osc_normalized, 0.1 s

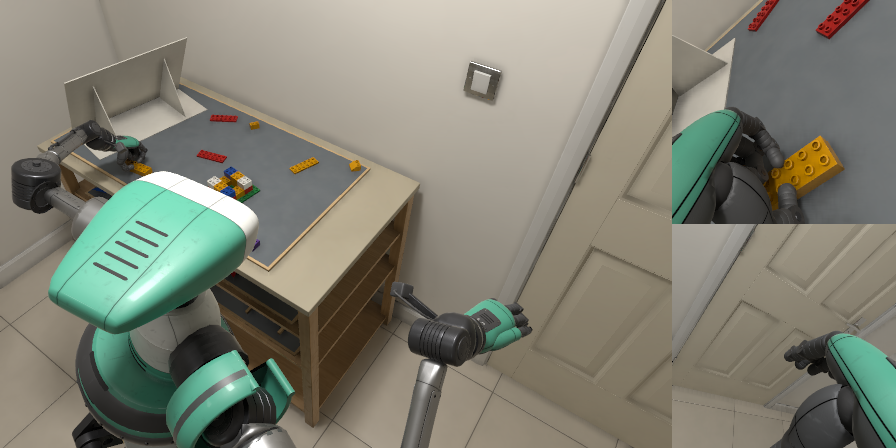R 469 -356 330, 27 0 -96, 96 1 27, 96, tips 15 -12 123, 21 106 124, 4 106 125, -13 107 122, -28 104 102. L 204 794 24, 0 1 -100, -90 -45 -1, 7, tips 18 -31 106, 18 -63 107, 6 -44 68, -10 -40 60, -21 -40 55. Base. Camera 0 -565 1071, 41 55 -73, 82 -58 2

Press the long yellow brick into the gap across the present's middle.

[0.000, 0.000, 0.000, 0.000, 0.000, 0.000, -1.00, 0.000, 0.000, 0.000, 0.000, 0.000, 0.000, 0.000, 0.000, 0.000, 0.000, 0.000, 0.000, 0.000, 0.000, 0.000, 0.001, 0.000, 0.029, 0.000, 0.000, 0.000, 1.00, 0.000, 0.000, 0.000, 0.000, 0.000, 0.000, 0.000, 0.000, -0.006, 0.000, -0.003, -0.006, -0.002, -0.006, -0.009, 0.000, 0.000, 0.000]
